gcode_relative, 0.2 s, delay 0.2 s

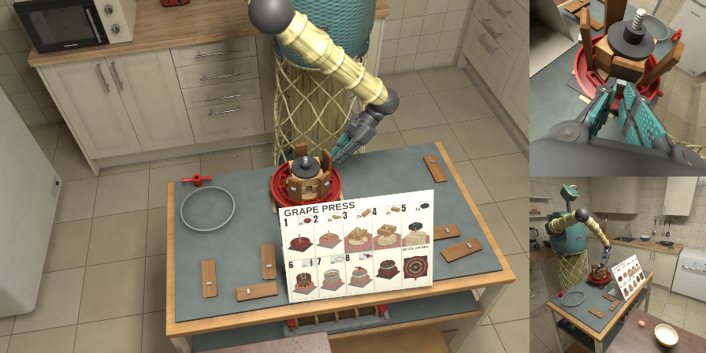R 576 74 1012, 38 -60 -70, -85 -53 -1, 15. Base. Camera 1598 35 2110, -64 -13 -76, -11 99 -8

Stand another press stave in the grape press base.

G91 G1 X0.0 Y0.0 Z0.0 A0.0 B0.0 C0.0 S26.0
